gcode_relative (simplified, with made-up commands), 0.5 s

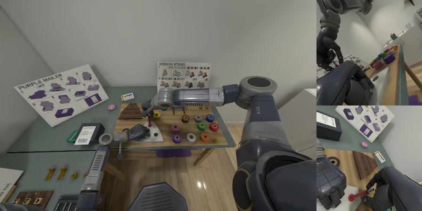R 501 -15 136, 0 -1 -100, 79 61 -1, 7, tips 14 31 124, 16 62 126, 7 44 67, -10 42 60, -22 40 54. L 426 0 29, 17 -63 -76, -20 73 -65, 0, tips 21 -44 80, 17 -47 124, 6 -44 75, -10 -40 66, -23 -38 59. Base. Camera 109 -13 641, 67 -10 -73, -15 -99 0

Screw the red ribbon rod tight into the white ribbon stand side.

T1 G91 G1 X0.7 Y0.4 Z0.4 A-0.2 B-0.1 C36.3 S8.1
T1 M100 (thumb) 0.9 -1.0 0.0
T1 M100 (middle) 0.1 0.5 3.5
T1 M100 (ring) 0.1 -0.6 3.8
T1 M100 (little) 0.7 -1.2 3.4
T2 M100 (index) 1.6 2.8 -1.7
